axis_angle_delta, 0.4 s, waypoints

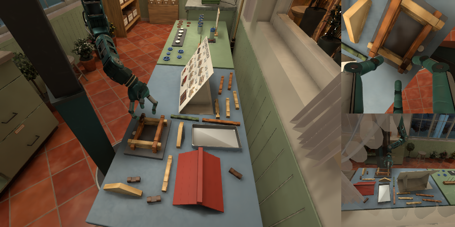R 130 -129 105, 4 -13 -99, -70 70 -12, 75, tips 0 -46 152, 40 23 153, -40 23 153. Base. Camera -83 -674 666, 39 58 -71, 82 -58 -3

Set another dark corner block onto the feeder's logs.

position: 0.1 0.0 2.3; rotation: 0.87 -0.23 0.44 0.1; gripper: 7.6; thumb: 0.0 0.0 0.0; index: 0.1 0.0 0.0; middle: -0.1 0.0 0.0
base: 0.0 0.0 0.0
